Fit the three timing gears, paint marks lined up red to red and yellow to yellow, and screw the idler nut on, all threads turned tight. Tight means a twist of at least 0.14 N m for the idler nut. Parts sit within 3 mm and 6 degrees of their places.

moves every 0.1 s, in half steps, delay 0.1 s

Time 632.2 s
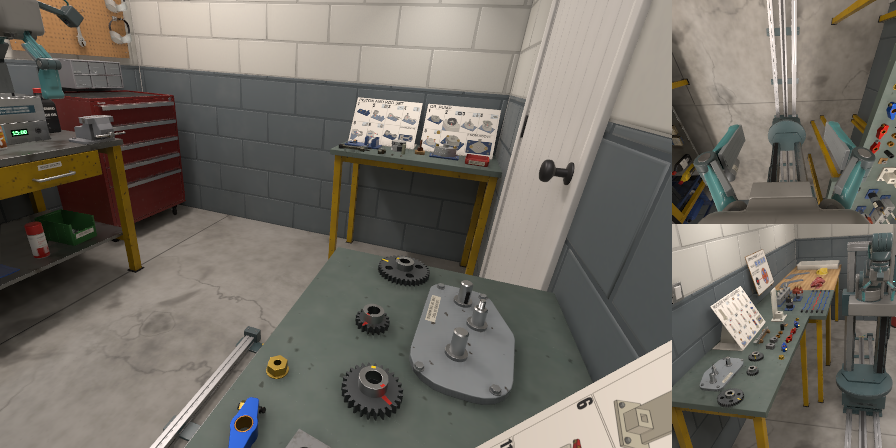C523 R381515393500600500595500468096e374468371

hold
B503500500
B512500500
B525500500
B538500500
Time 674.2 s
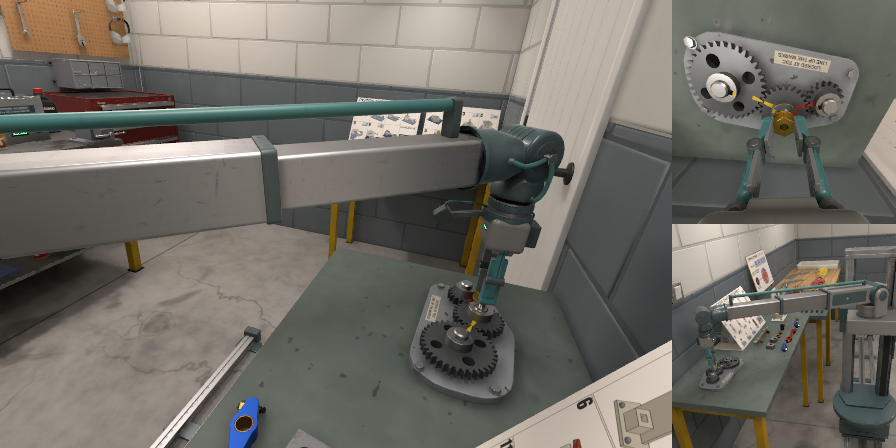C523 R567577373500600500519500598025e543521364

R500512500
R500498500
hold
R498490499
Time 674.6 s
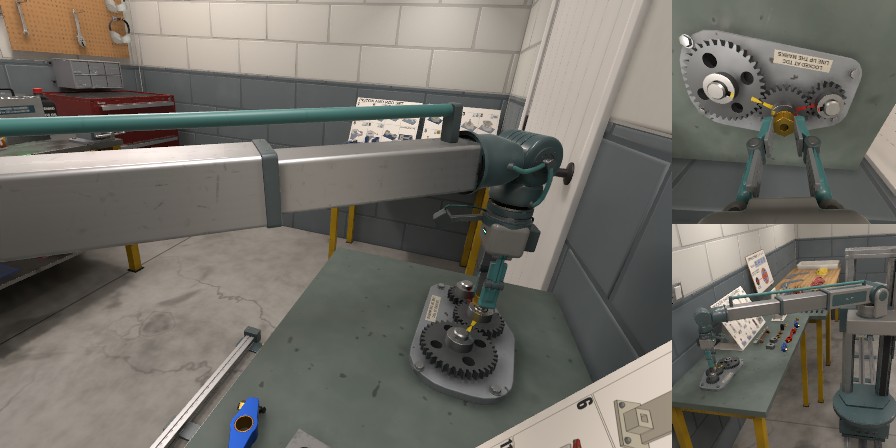C523 R567578372500600500519500598025e543523364

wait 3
R500500500
R500498500501498498500
hold
R502502501
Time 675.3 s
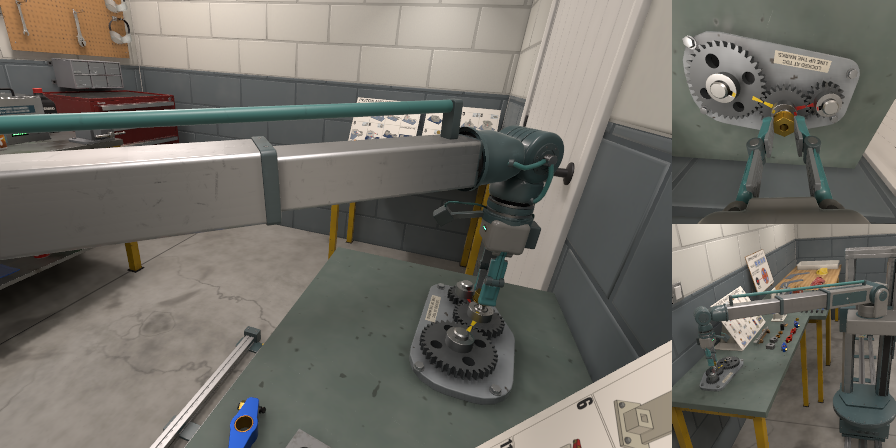C523 R567577372500600500518500598025e543522364

R502508501
R502512501
R500512500
R500510500
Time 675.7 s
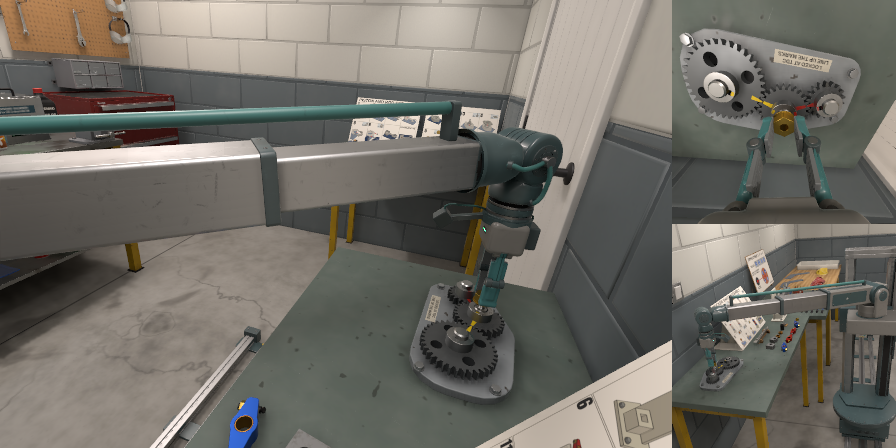C523 R567578372501600500518500598025e543523364

R500510500
R500512500
R498512501
R500500500
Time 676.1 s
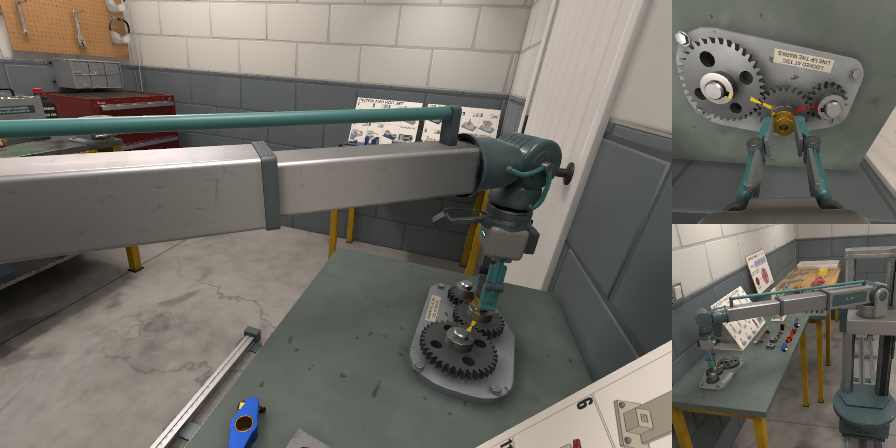C523 R567579372501600500518500598025e543524364

hold
hold
hold
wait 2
R498500501500524500500
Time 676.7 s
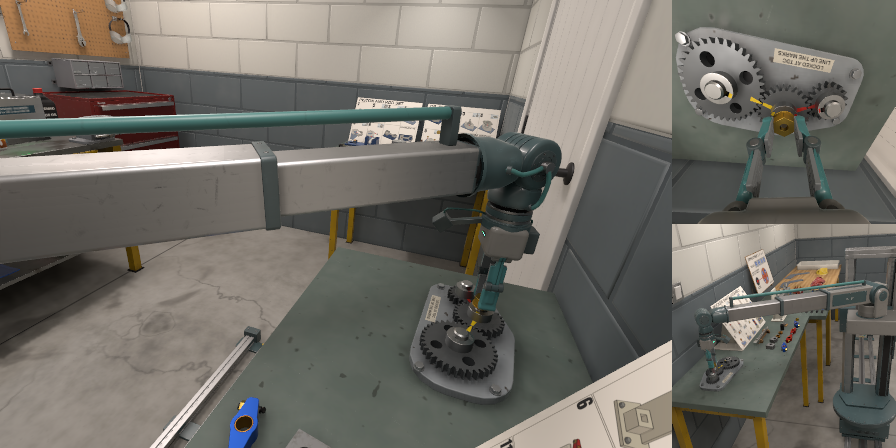C523 R567579372501600500518500598025e543524364

R498500501500552500500
R498500501500592500500
R499500502500620500500
R499500502502638501500
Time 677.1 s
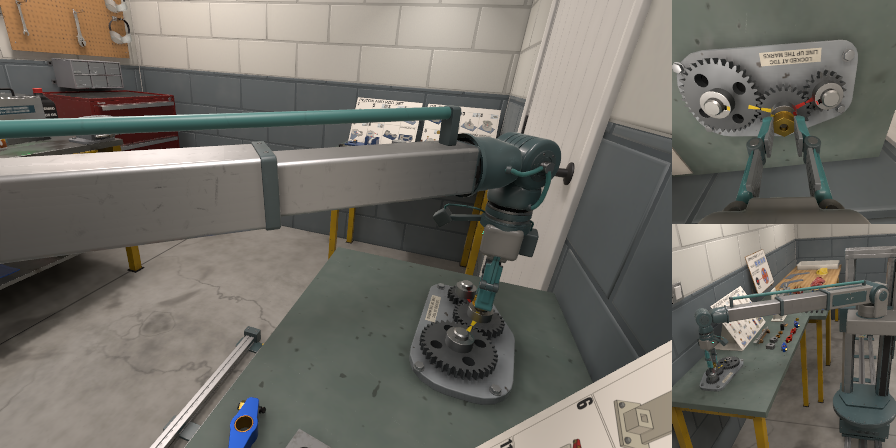C523 R567579372501600500550500587025e543524364

R499500502502646501500
R499500502502648501500
R499500502502648501500
R499500502502648501500
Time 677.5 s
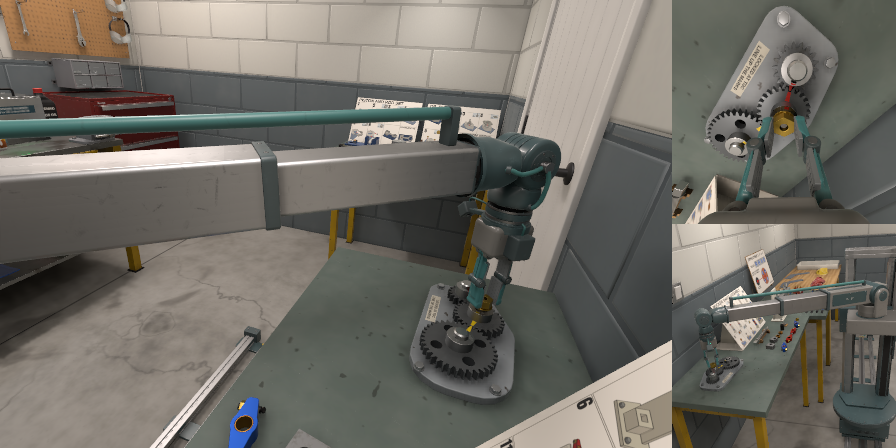C523 R567579372500600500598500520025e543524364

R499500502502648501500
R499500502502648501500
R501500502502648499500
R501500502502648499500
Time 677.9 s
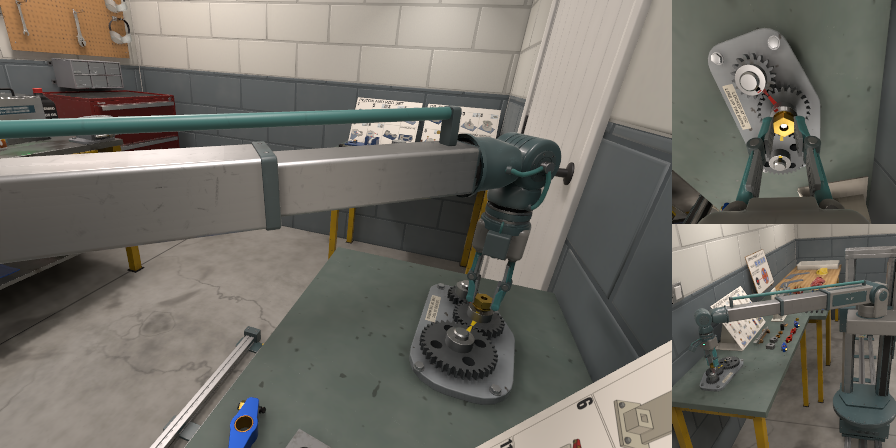C523 R567579372500600500578500437025e543524364

R501500502501648498500
R502500501501646498500
R502500501501646498500
R502500501501646498500
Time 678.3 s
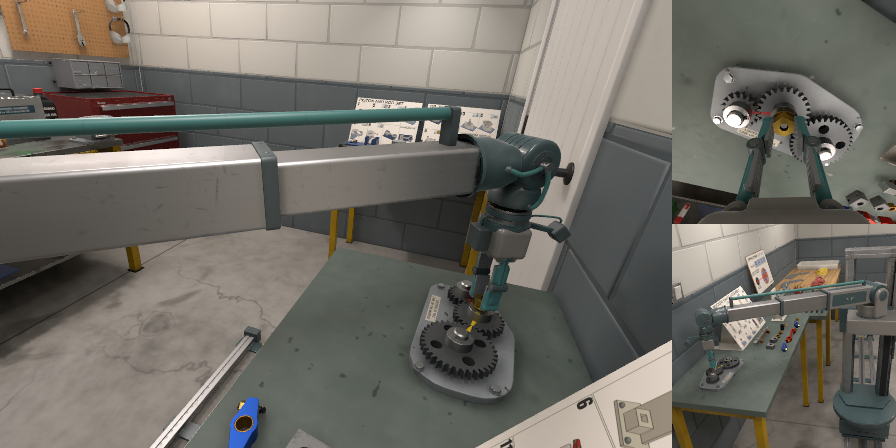C523 R567579372500600500502500400025e543524364

R502500501501648498500
R502500501501648498500
R502500501501648498500
R500500500501648498500
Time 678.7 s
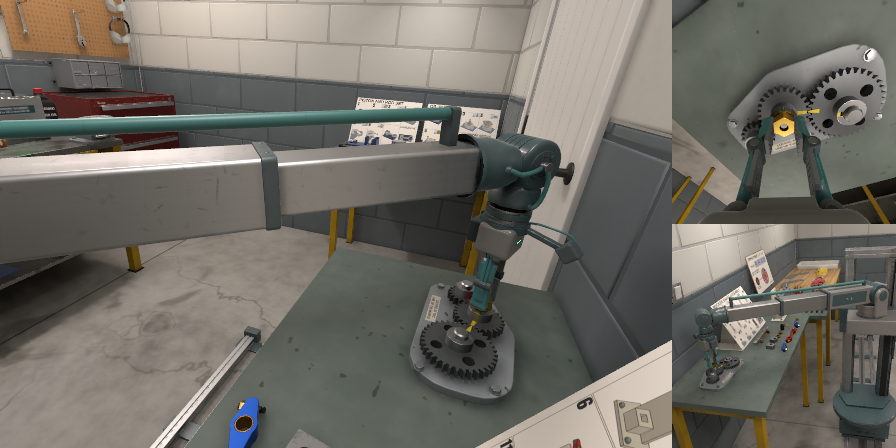C523 R567580373500600500424500434025e543524364

R500500500501648498500
R500500500501646498500
R500500500501642498500
R500500500501622498500
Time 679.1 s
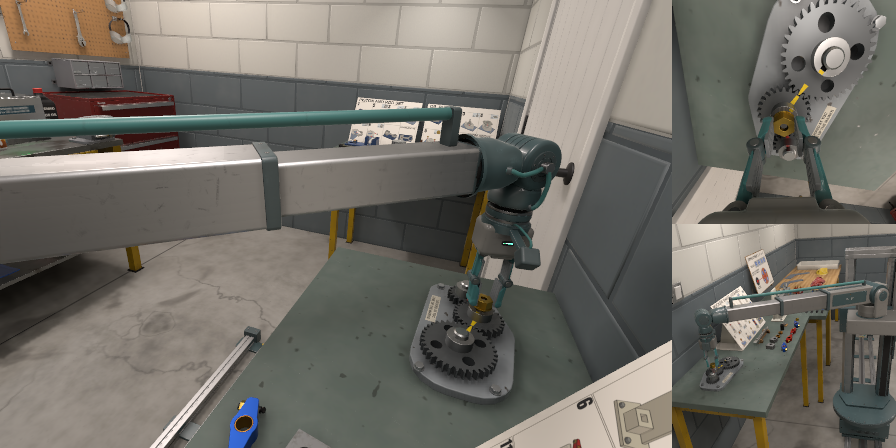C523 R567580373500600500401500516025e543524364

R500500500500596500512
R500500500500558500500
hold
hold
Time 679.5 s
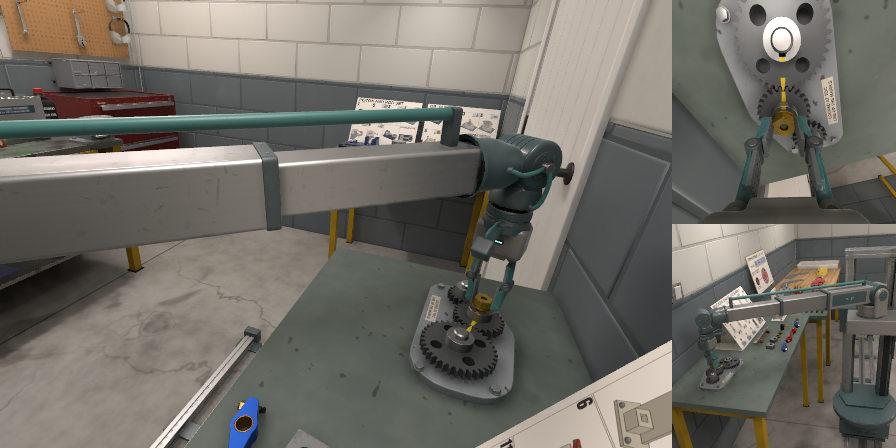C523 R567580373500600500423500564034e544524364

R500500500501498498500
R500500500500476500500
R500500500500448500500
R500500500500410500500
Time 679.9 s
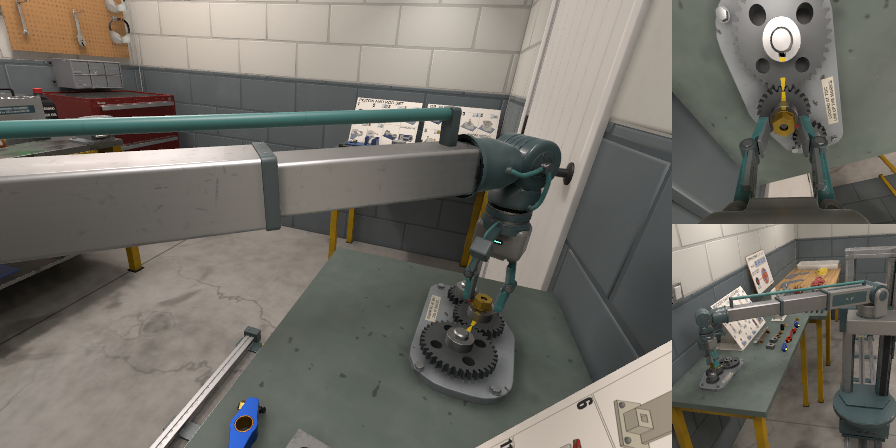C523 R567580373500600500419500559037e543524364

R500500500500380500500
R498500499500362500500
R500500500498356499500
R500500500498354499500
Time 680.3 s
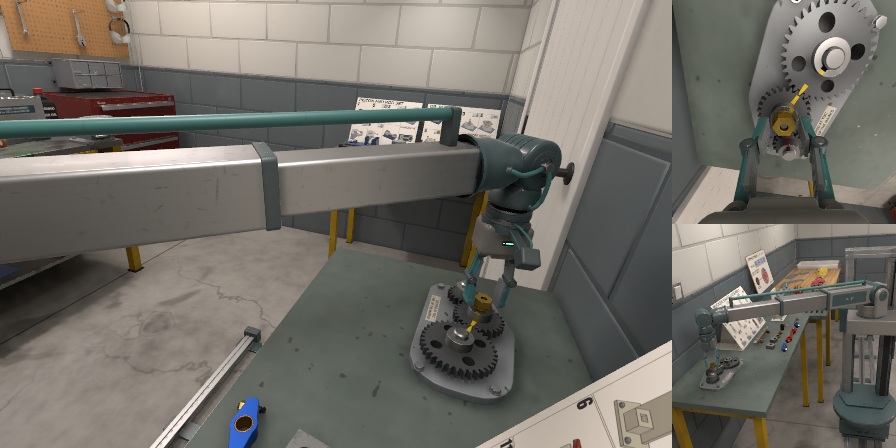C523 R567580373500600500400500494037e543524364

R500500500500354500500
R500500500500352500500
R501500498500352500500
R500500500500352500500
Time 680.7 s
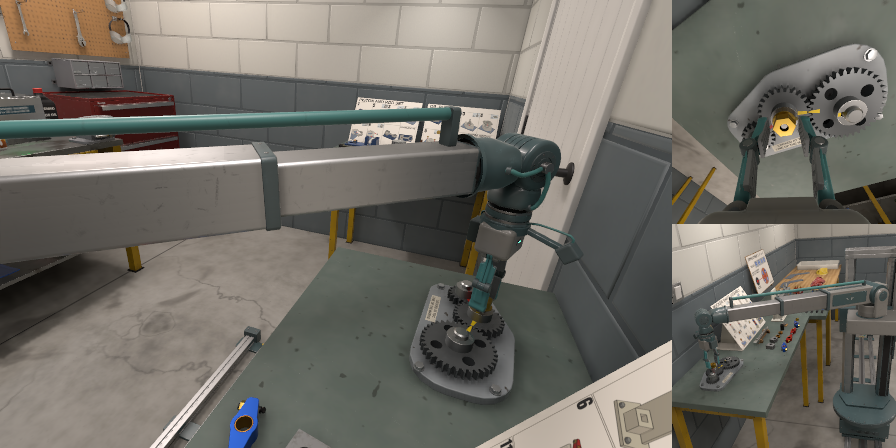C523 R567580373500600500440500420037e543524364

R500500500500354500500
R500500500500354500500
R500500500500354500500
R500500500498354499500
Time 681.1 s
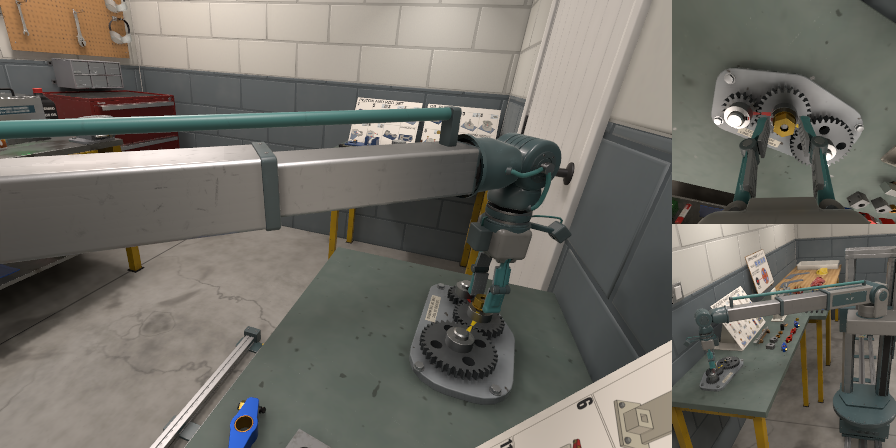C523 R567580373500600500523500403037e543524364

R500500500498354499500
R500500500498352499500
R500500500500352500500
R500500500500352500500
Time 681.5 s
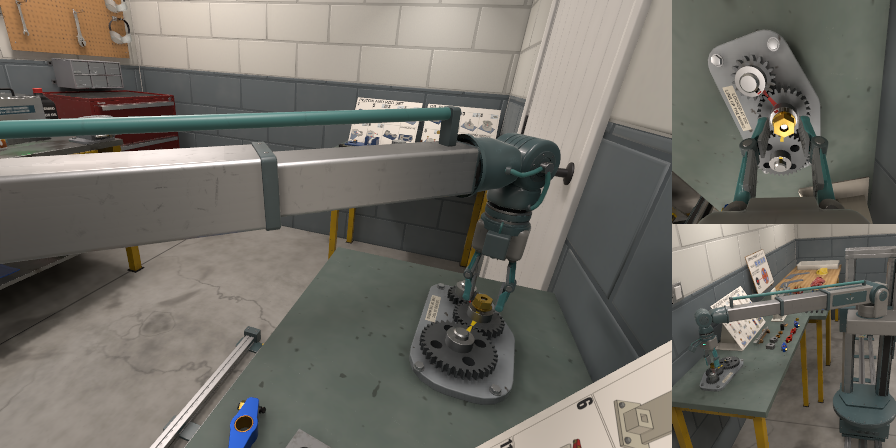C523 R567580373501600500589499455037e543524364

R500500500500354500500
R500500500500354500500
R500500500500354500500
R500500500500352500500
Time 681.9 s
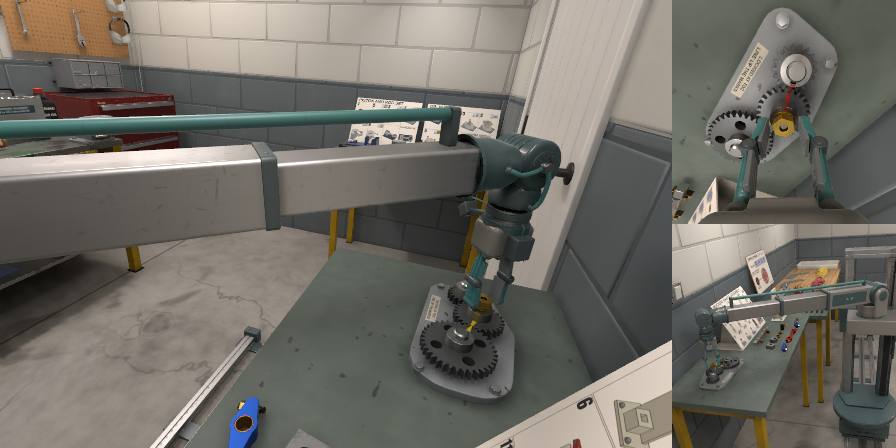C523 R567580373500600500592500539037e543524364

R500500500498356499500
R500500500498378499500
R500500500500406500476
R500500500500442500500
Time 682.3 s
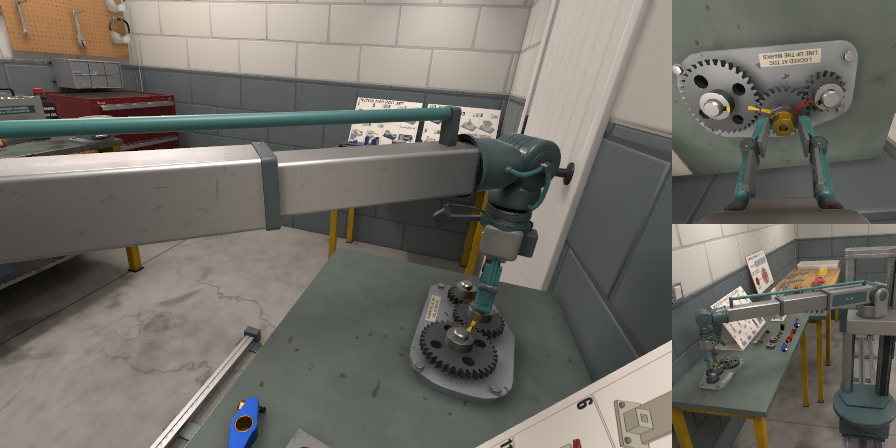C523 R567580373500600500536500593037e543524364

hold
hold
hold
hold
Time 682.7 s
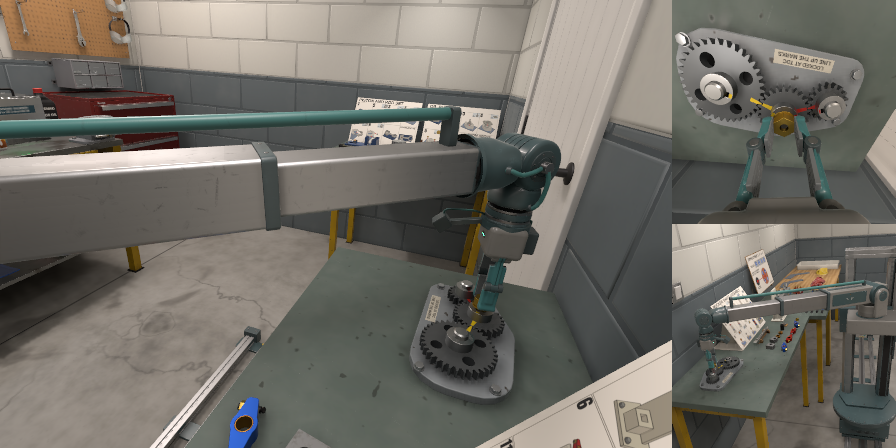C523 R567580372500600500518500598026e543524364

hold
hold
R500502500500524500500
R500502500500552500500
R500502500500592500500
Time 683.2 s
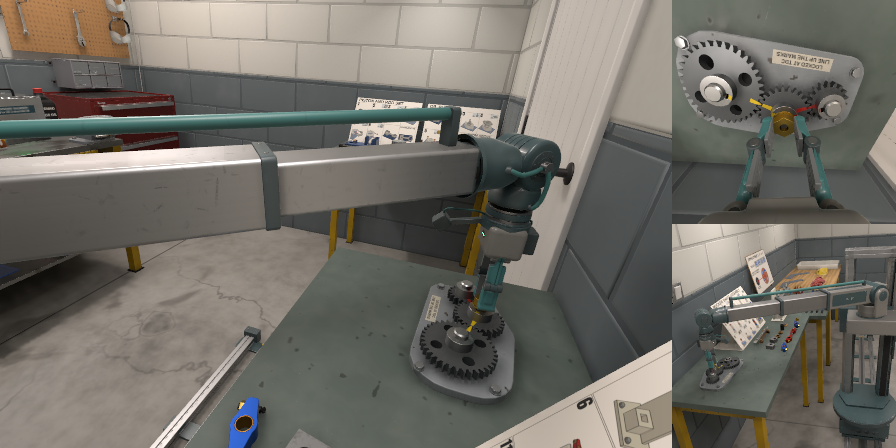C523 R567580372500600500524500597025e543524364

R500502500500620500500
R500502500500638500500
R502502501500646500500
R502502501502648501500
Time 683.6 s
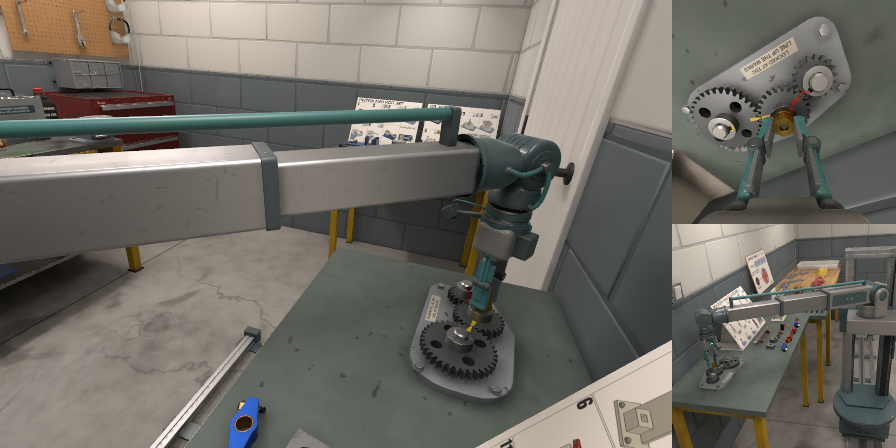C523 R567580372500600500581500559025e543524364

R502502501501648498500
R502502501501646498500
R502502501501646498500
R502502501501646498500
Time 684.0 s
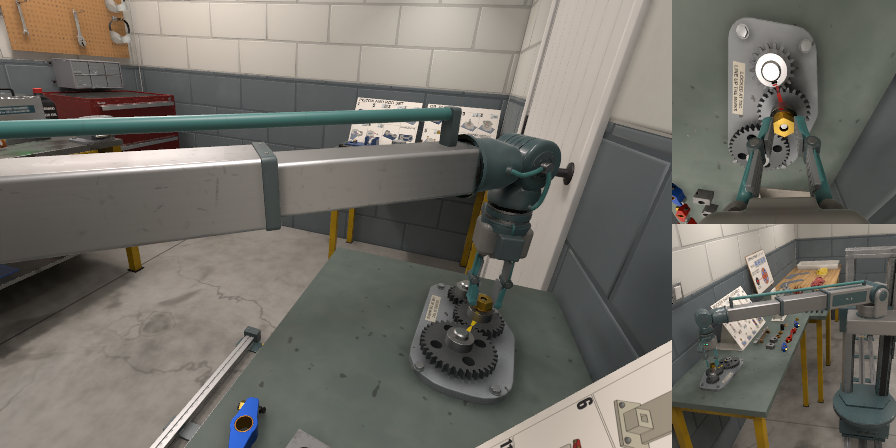C523 R567580372500600500597500476025e543524364

R502502501501648498500
R502502501501648498500
R502502501501648498500
R502502501501648498500
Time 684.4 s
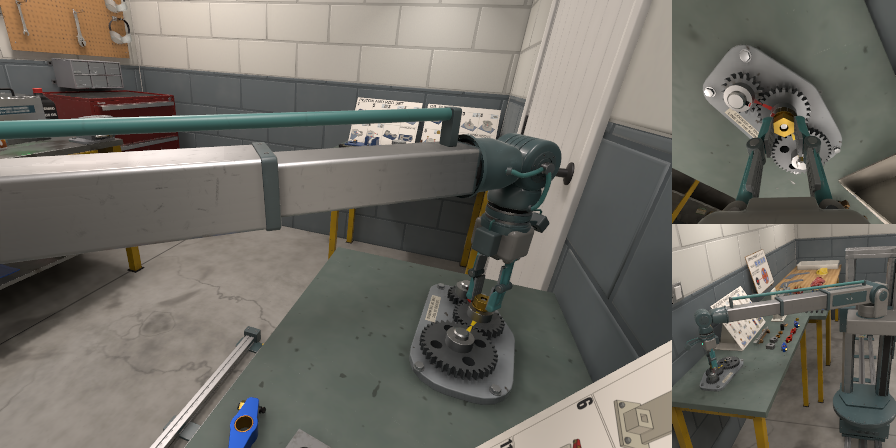C523 R567580372500600500544500410025e543524364

R502502501501648498500
R502502501501646498500
R502502501501646498500
R502502501501646498500
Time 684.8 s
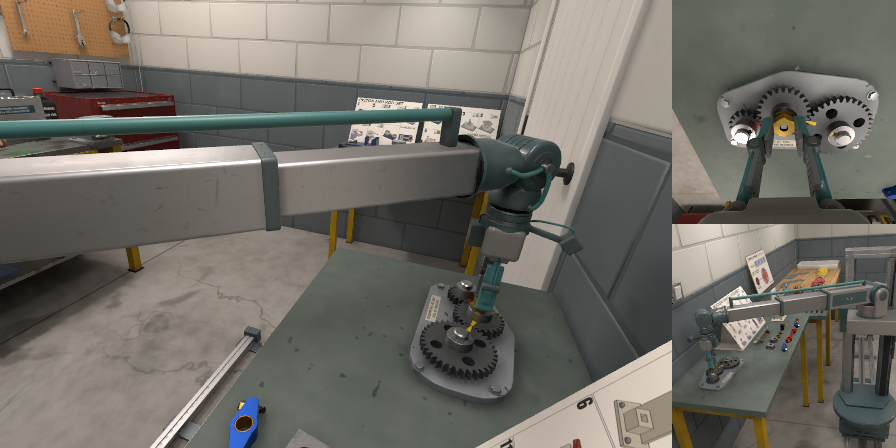C523 R567580372500600500459500409025e543524364

R502502501500648500500
R502502501500648500500
R502502501500648500500
R502502501501648498500
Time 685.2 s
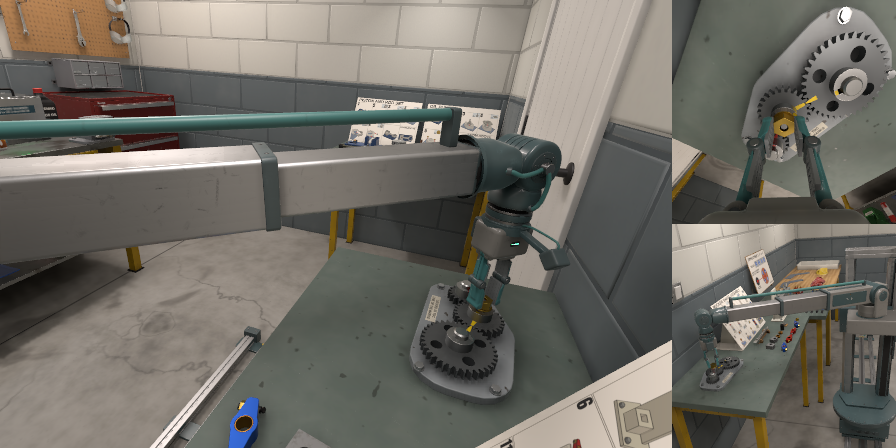C523 R567580372500600500404500473025e543524364

R502502501501642498500
R502502501500622500500
R502502501500596500512
R500502500500558500500
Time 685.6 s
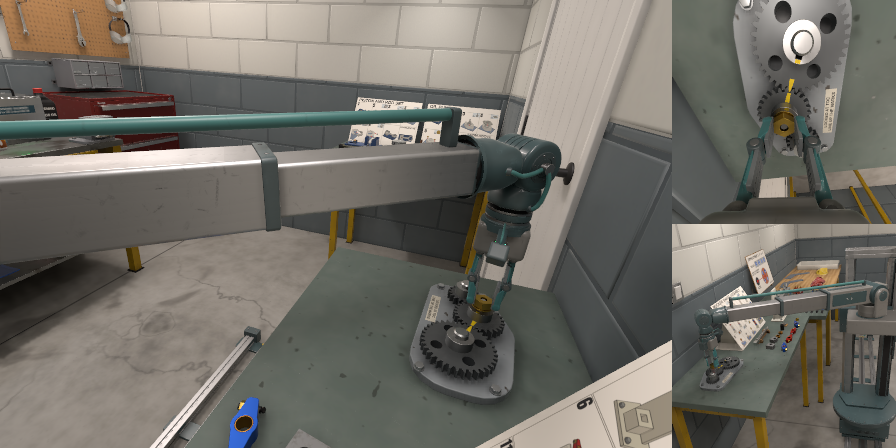C523 R567580372500600500413500550025e543524364

R500502500501528498500
hold
hold
R500498500
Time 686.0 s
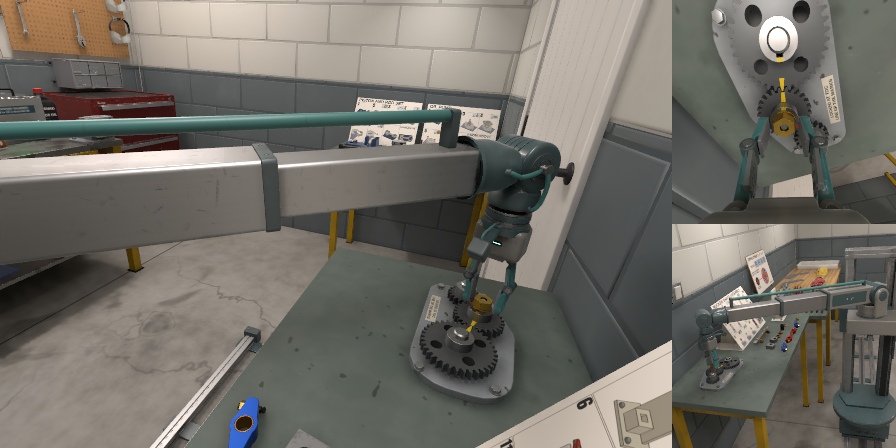C523 R567580373501600500424500565037e543525364

R500500500500496500500
R500500500500476500500
R500500500500448500500
R500500500500410500500
R500500500500380500500
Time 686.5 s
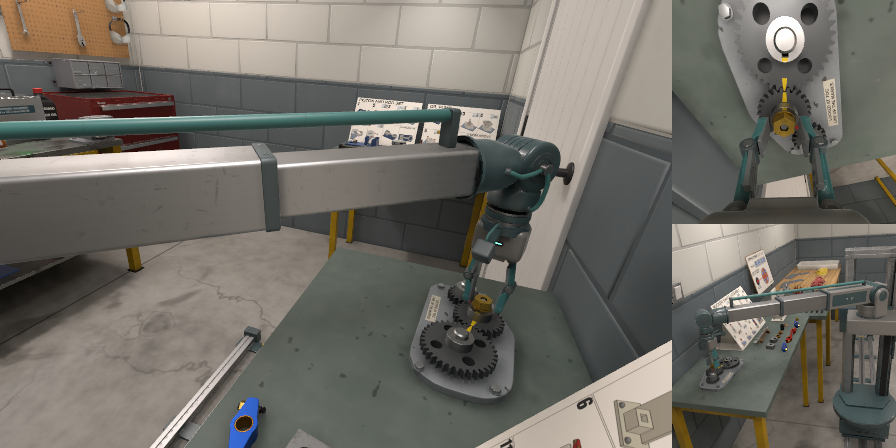C523 R567580373501600500417500556037e543525364

R500500500498362499500
R500500500498356499500
R500500500498354499500
R500500500500352500500
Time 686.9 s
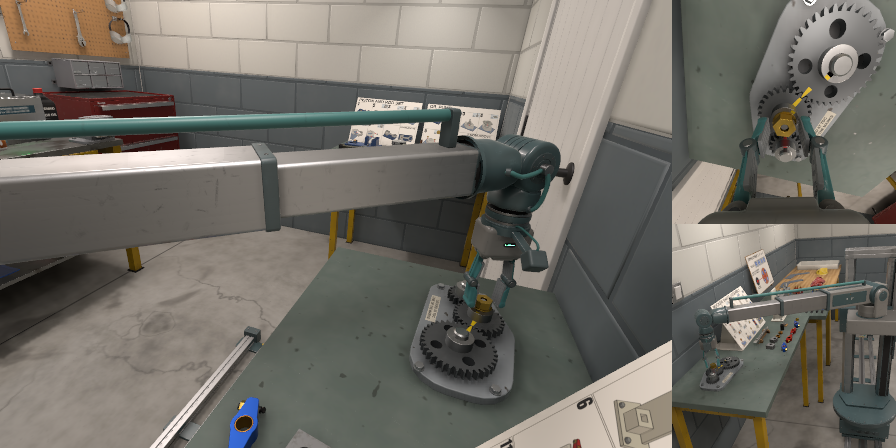C523 R567580373501600500401501484037e543525364

R500500500499352502500
R500500500500352500500
R500500500498354499500
R500500500500354500500
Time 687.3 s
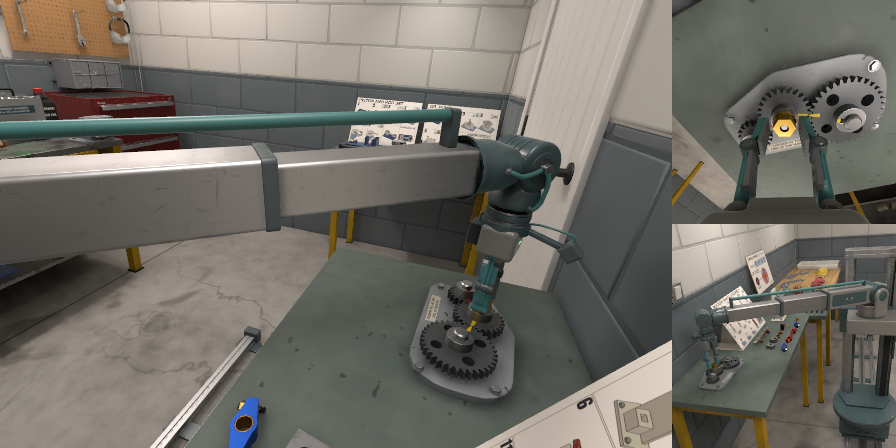C523 R567580373500600500449500414037e543525364

R500500500498354499500
R500500500500352500500
R500500500500352500500
R500500500500354500500
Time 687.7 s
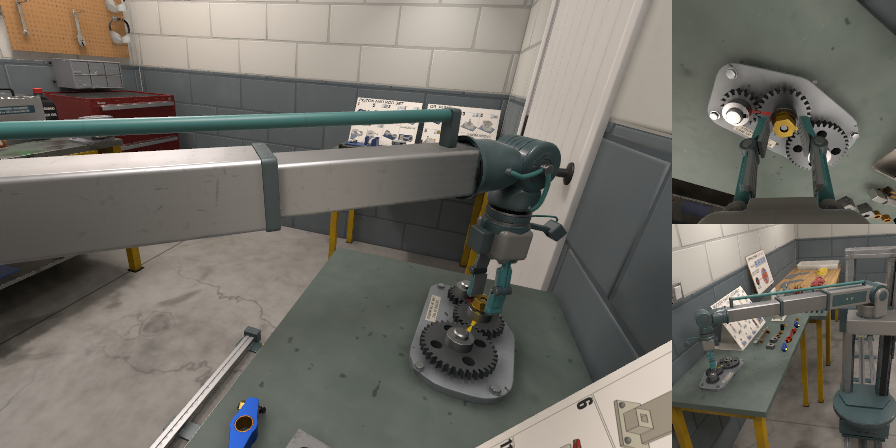C523 R567580373501600500533500406037e543525364

R500500500498354499500
R500500500498354499500
R500500500498352499500
R500500500500352500500
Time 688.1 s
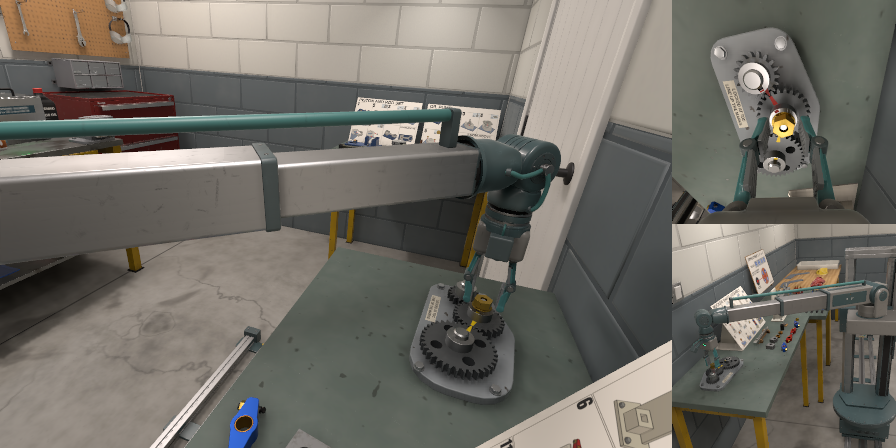C523 R567580373501600500594500465037e543525364

R500500500500352500500
R500500500500354500500
R500500500500354500500
R500500500500358500500
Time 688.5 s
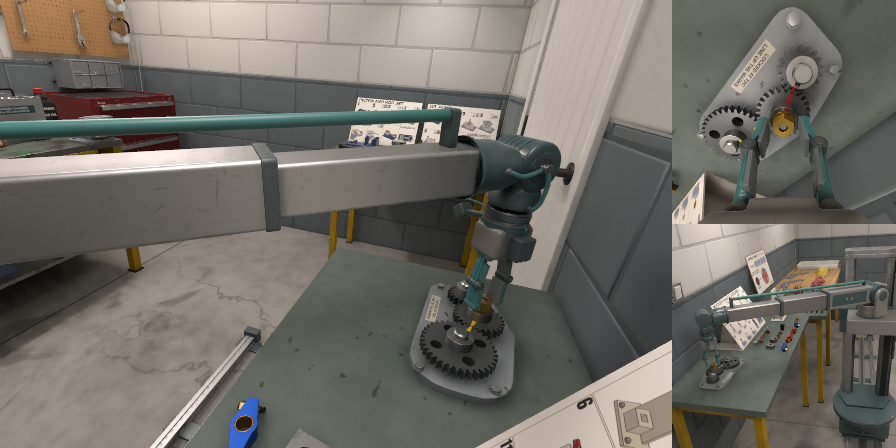C523 R567580373500600500587500549037e543525364

R500500500500378500500
R500500500498404499476
R500500500498442499500
R500500500500472500500
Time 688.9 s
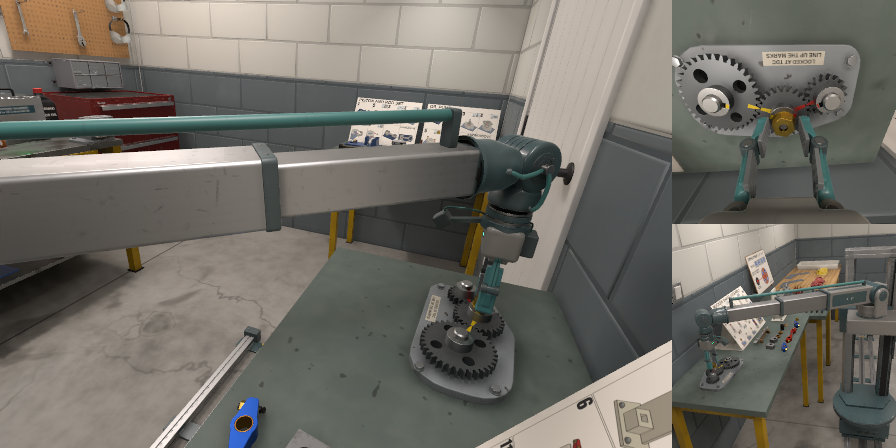C523 R567580372500600500530500595037e543525364

hold
hold
hold
hold
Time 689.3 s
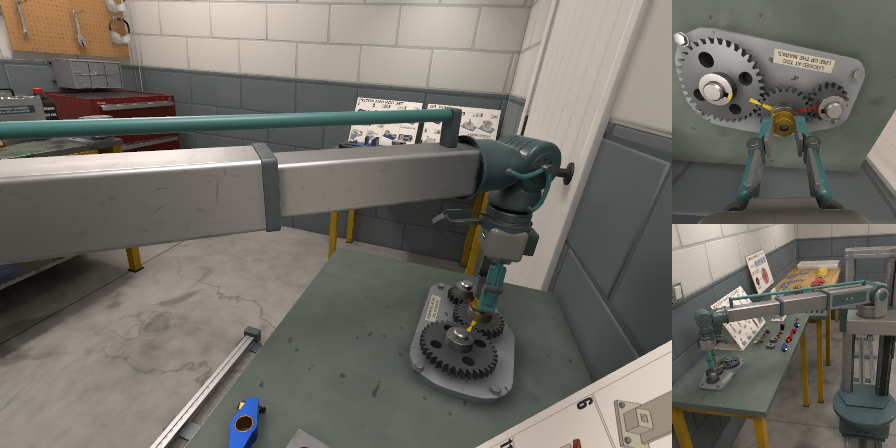C523 R567580372500600500518500598025e543525364

hold
R500500500500524500500
R500500500500552500500
R500500500500592500500
R500500500500620500500
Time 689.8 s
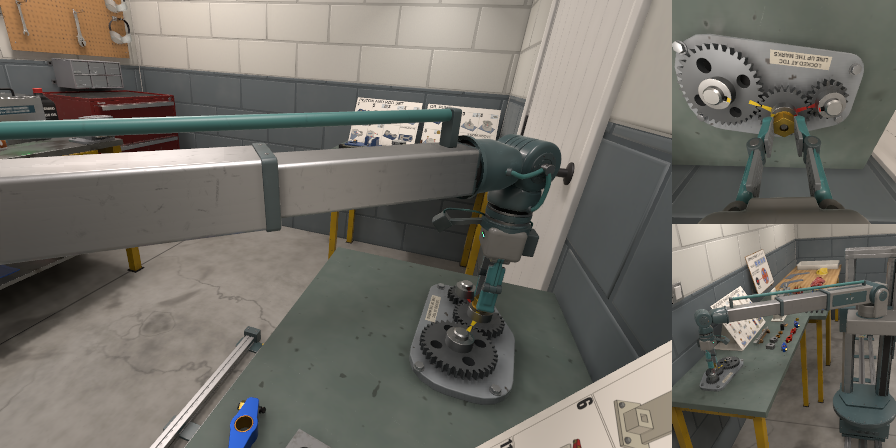C523 R567580372500600500529500596025e543525364

R500500500500638500500
R500500500500646500500
R502500501500648500500
R502500501500648500500
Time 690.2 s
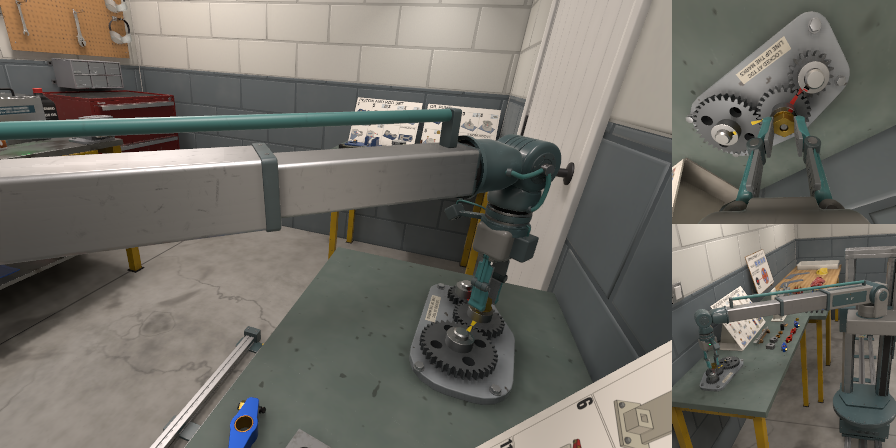C523 R567580372500600500587500549025e543525364

R502500501501646498500
R502500501501646498500
R502500501501648498500
R502500501501648498500
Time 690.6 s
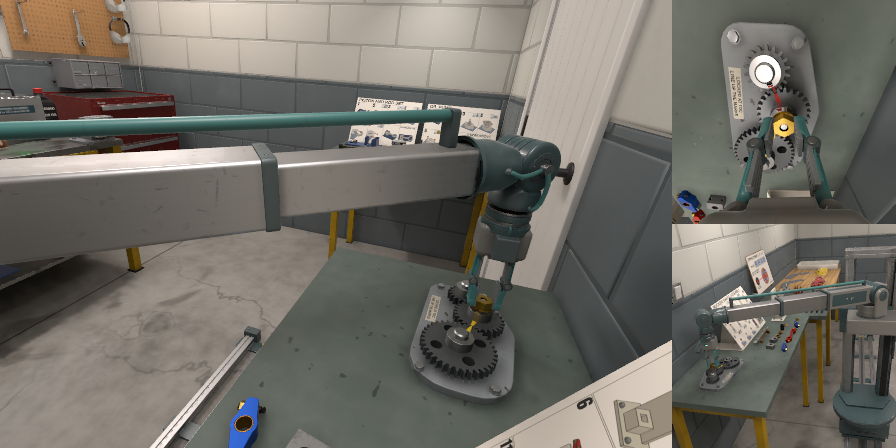C523 R567580372500600500594500465025e543525364

R502500501501648498500
R502500501501646498500
R502500501501646498500
R502500501501648498500
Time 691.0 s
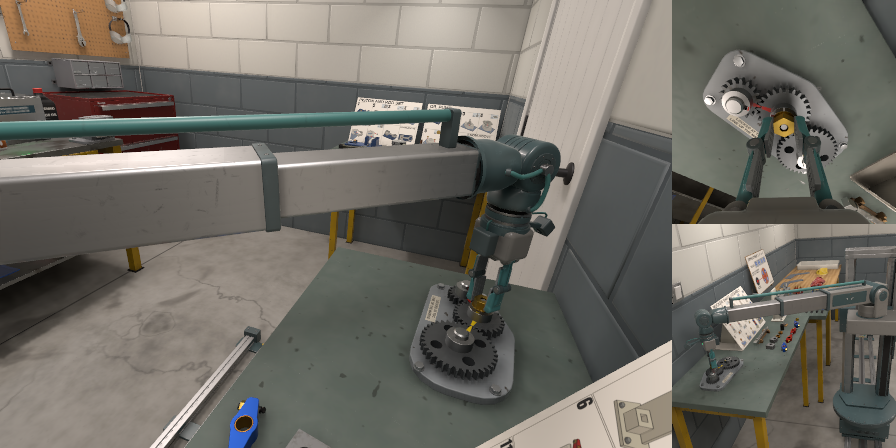C523 R567580372500600500533500406025e543525364

R502500501501648498500
R502500501500648500500
R502500499500646500500
R502500499501646498500
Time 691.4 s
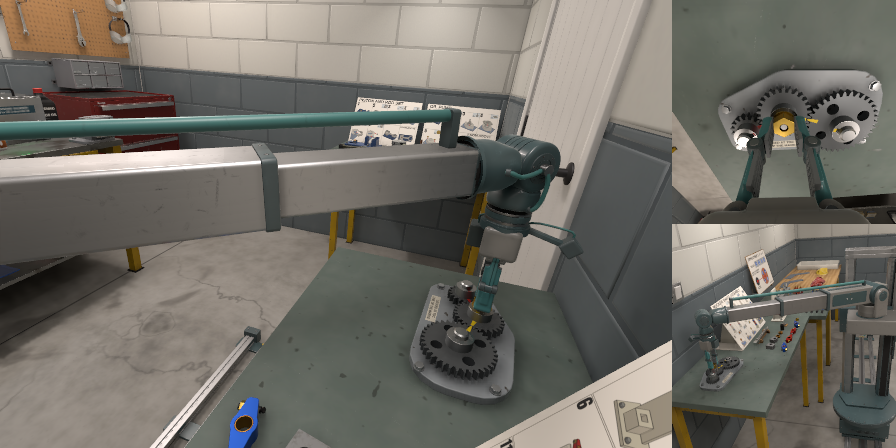C523 R567580373500600500449500414025e543525364

R502500499501648498500
R502500499500648500500
R502500499500648500500
R502500499500642500500
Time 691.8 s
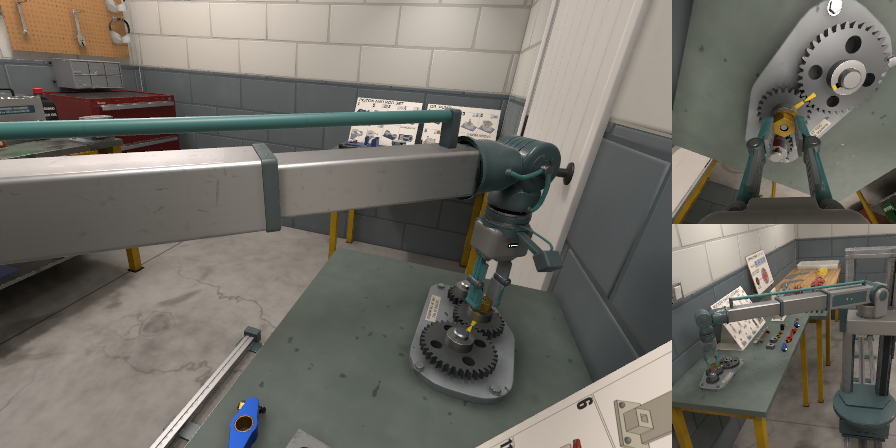C523 R567580373500600500401500484025e543525364

R502500499500622500500
R501500498500596500512
R501500498500558500500
R500500500500528500500
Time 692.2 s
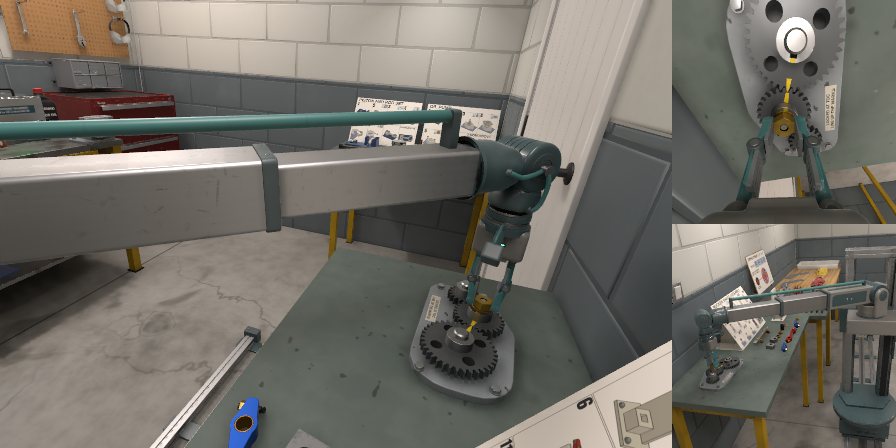C523 R567580373500600500417500555025e543525364

R500500500
hold
hold
R500500500500496500500
R500500500500476500500
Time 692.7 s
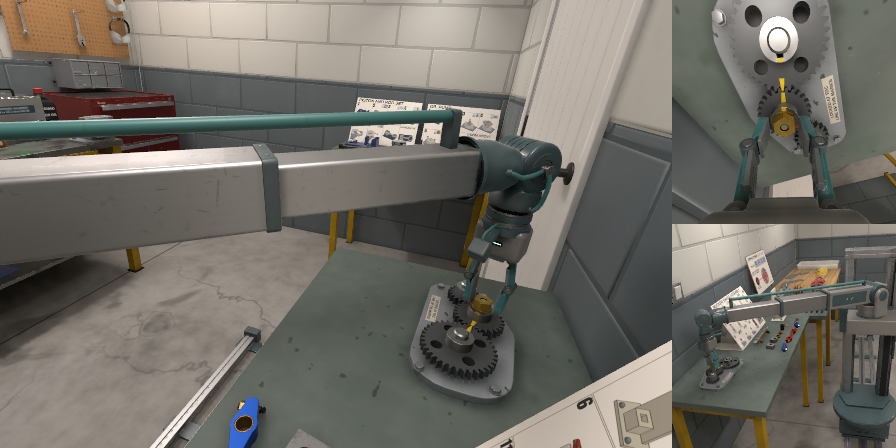C523 R567580372500600500424500565037e543525364

R500500500500448500500
R500500500500410500500
R500500500500380500500
R500500500500362500500
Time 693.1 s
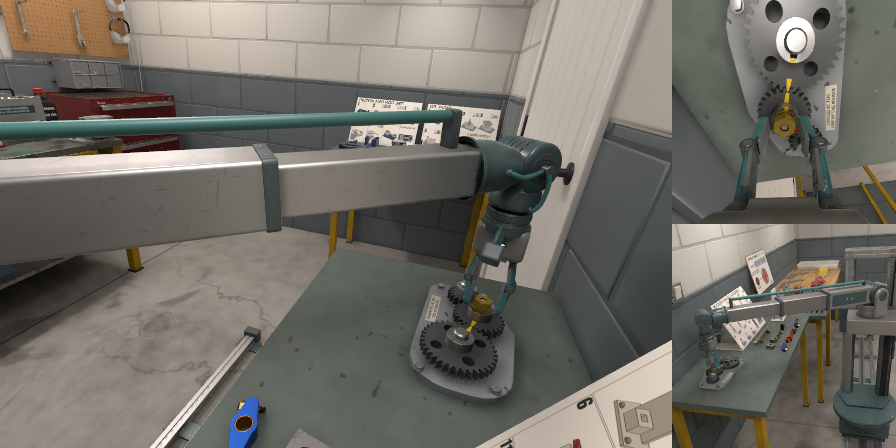C523 R567580372500600500410500544037e544525364

R500500500500356500500
R500500500500354500500
R500500500501354498500
R500500500500352500500
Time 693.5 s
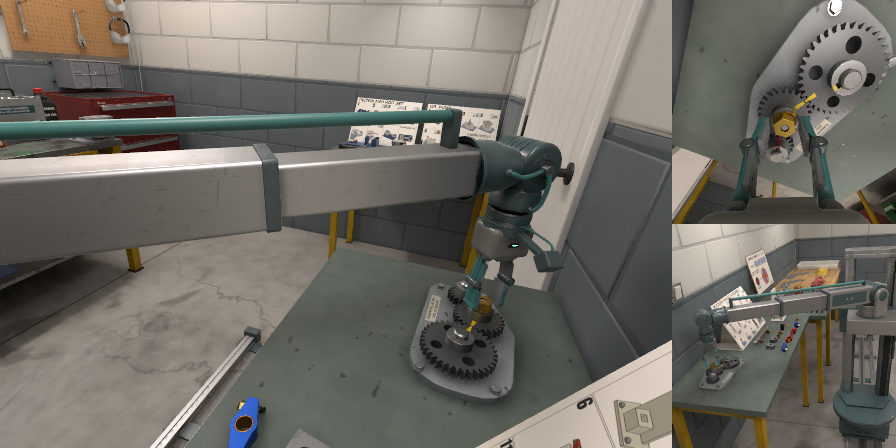C523 R567580372500600500407500463037e544525364

R500500500500352500500
R500500500498352499500
R500500500500354500500
R500500500500354500500
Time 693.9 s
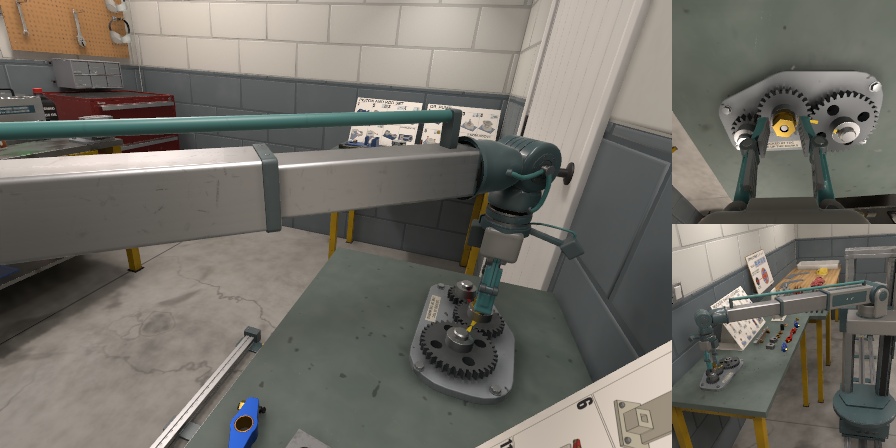C523 R567580372500600500469500405037e543525364

R500500500500354500500
R500500500500354500500
R500500500500352500500
R500500500500352500500
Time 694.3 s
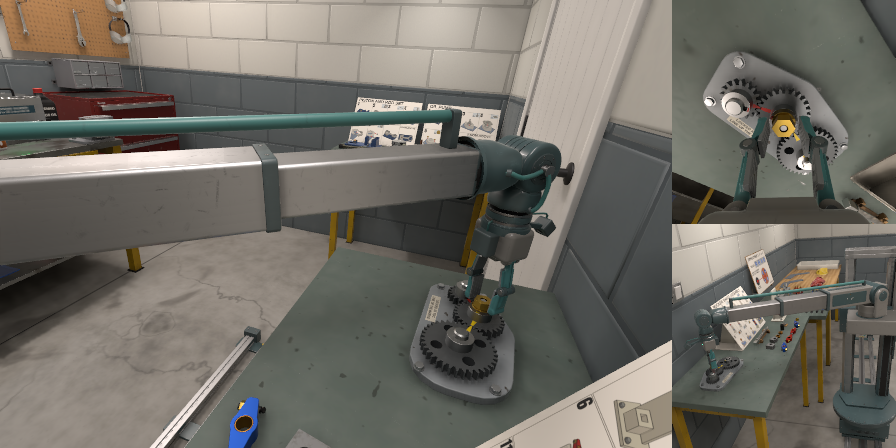C523 R567580372500600500552500415037e543525364

R500500500498352499500
R500500500498354499500
R500500500500354500500
R500500500500354500500
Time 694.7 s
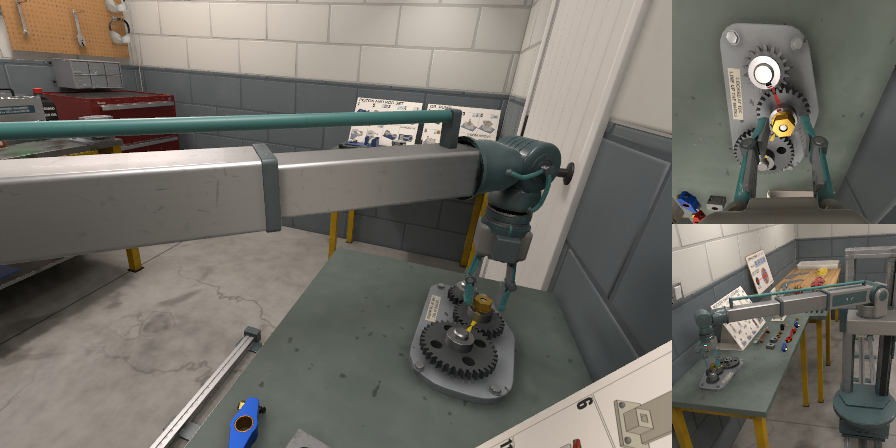C523 R567580372500600500599500486037e543525364

R500500500500354500500
R500500500500352500500
R500500500500356500500
R500500500500376500500
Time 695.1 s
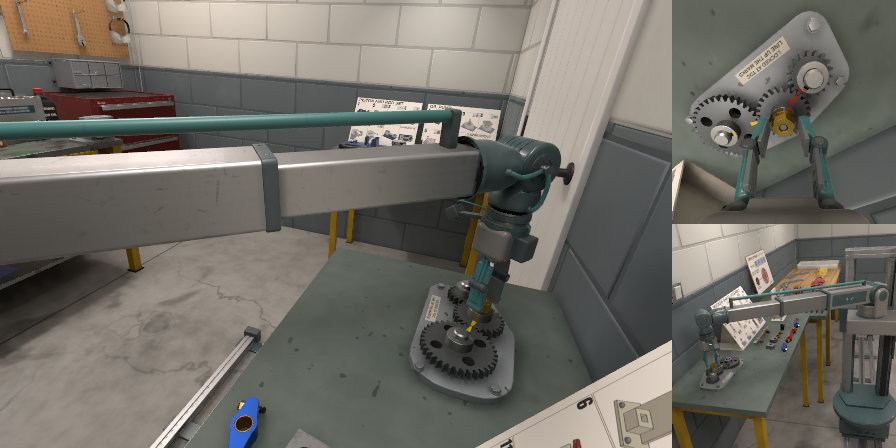C523 R567580372500600500575500566037e543525364

R500500500500406500476
R500500500500444500500
R500500500500474500500
hold
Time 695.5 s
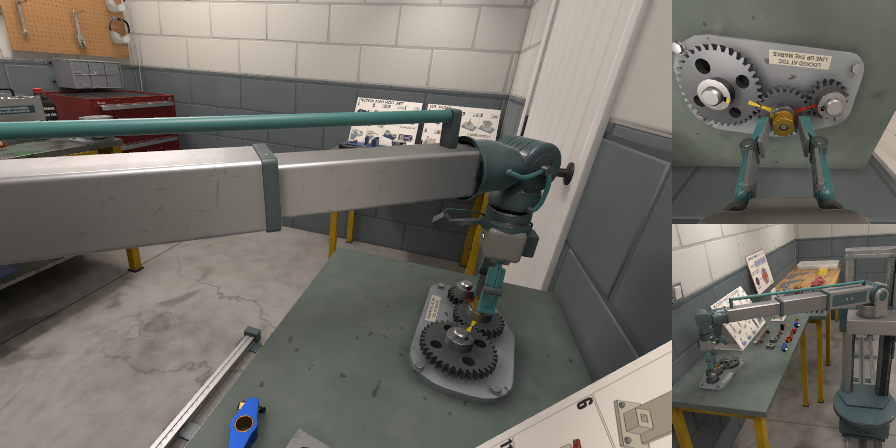C523 R567580372500600500522500598037e543525364

R500500500500498500500
hold
hold
hold
